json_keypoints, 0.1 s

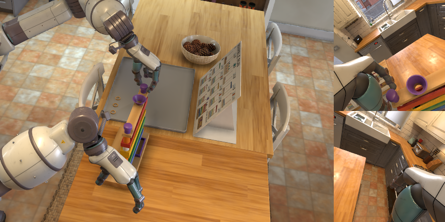R 777 -553 288, 0 0 -100, 87 -50 0, 119, tips 21 -14 152, 30 130 154, 6 130 155. L 816 -44 301, 0 0 -100, -100 8 0, 9, tips 7 -37 154, 38 -78 155, 9 -56 87. Base. Camera 816 -1384 1345, 6 75 -65, 99 3 12
{"right": {"points": [776.8, -553.5, 407.8, 716.6, -518.7, 287.8, 837.2, -587.8, 287.8], "thumb": [21.3, -13.6, 151.9], "index": [29.9, 129.6, 153.6], "middle": [5.8, 130.2, 154.5]}, "left": {"points": [815.6, -44.5, 420.8, 801.2, -43.3, 300.8, 830.5, -45.7, 300.9], "thumb": [6.5, -37.0, 153.5], "index": [38.4, -77.7, 154.9], "middle": [8.6, -55.9, 86.5]}, "base": [0.0, 0.0, 0.000]}

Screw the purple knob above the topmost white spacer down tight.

{"right": {"points": [776.5, -553.8, 407.7, 716.4, -518.9, 287.7, 837.1, -587.9, 287.7], "thumb": [21.2, -13.5, 151.9]}, "left": {"points": [815.8, -44.2, 420.9, 796.6, -42.6, 300.9, 835.3, -45.8, 301.0], "thumb": [21.8, -30.4, 153.5], "index": [24.2, -82.3, 155.0], "middle": [8.6, -55.9, 86.6]}, "base": [0.1, -0.2, 0.000]}
